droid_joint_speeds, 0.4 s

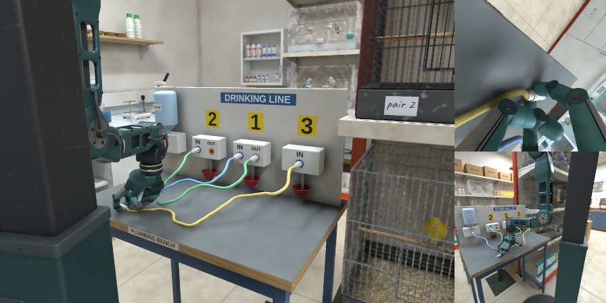R joints 2 -13 99 3 -86 -80, 317 94 869, 15 66 -73, 16 72 68, 23, tips 0 30 107, 14 8 152, -13 7 151. Torso joints 845. Base. Camera -443 -371 1236, 95 21 -24, 21 -98 -2

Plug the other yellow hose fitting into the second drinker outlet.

[0.00, 0.00, 0.00, 0.00, 0.00, 0.00, 0.95, 0.000, 0.000, 0.000, -0.013, -0.009, -0.013, 0.014, -0.006, -0.013, 0.000, 0.000, 0.000, 0.000]
